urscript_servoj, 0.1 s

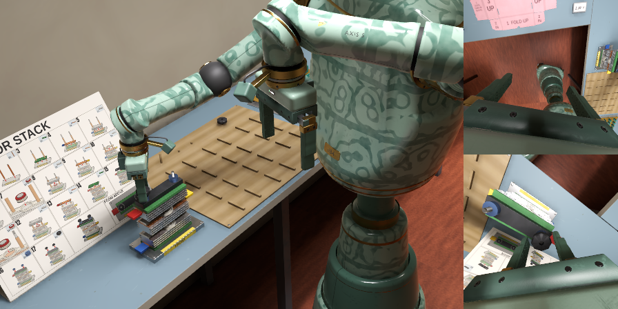R joints 52 21 -41 65 84 -120 -92, 549 -240 182, 1 0 -100, 40 92 0, 47. L joints 132 47 -110 99 158 -119 89, 427 255 527, 0 0 -100, 0 -100 0, 110. Torso joints 473. Base. Camera 880 987 1068, -36 -76 -54, -88 47 -8
servoj([0.9087, 0.3714, -0.7078, 1.1355, 1.4653, -2.1024, -1.5978]) # right
rq_move(145) # right
servoj([2.3073, 0.8198, -1.9211, 1.7240, 2.7565, -2.0718, 1.5498]) # left
rq_move(0) # left
set_torso([0.473])
set_base([0.000, 0.000, 0.0000])

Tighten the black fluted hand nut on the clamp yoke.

servoj([0.9162, 0.3821, -0.7300, 1.1403, 1.4834, -2.0927, -2.0979]) # right
set_base([0.000, 0.000, -0.0001])
